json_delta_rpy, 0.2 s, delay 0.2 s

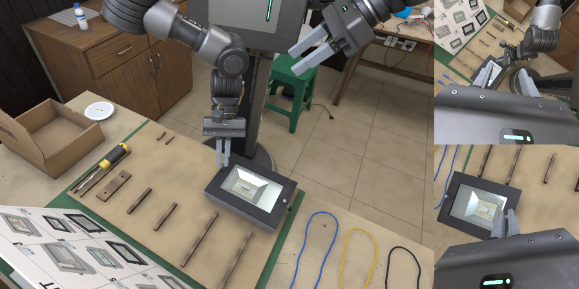R 503 55 97, 55 15 -82, 27 -96 1, 8. L 451 178 397, 13 -66 -74, -98 -19 -1, 56. Base. Camera 938 155 651, -65 -18 -74, -29 96 3

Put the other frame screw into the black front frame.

{"right": {"position": {"x": 0.2, "y": -0.3, "z": -0.5}, "grip": 0.00}}
